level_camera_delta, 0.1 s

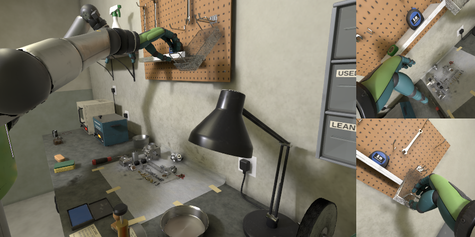R -23 -52 764, 67 59 45, 49 -81 33, 23, tips 15 28 124, 21 65 126, 4 66 125, -12 66 122, -28 70 110. L -260 -48 994, 0 100 0, -93 0 -37, 96, tips 15 12 123, 21 -106 124, 4 -106 125, -13 -107 122, -28 -104 102. Camera 496, -1 23 97, 100 4 0

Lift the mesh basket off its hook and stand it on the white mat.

R515520511500501500498t500501500i500498500m500499500r500497500l501496500 L500500500
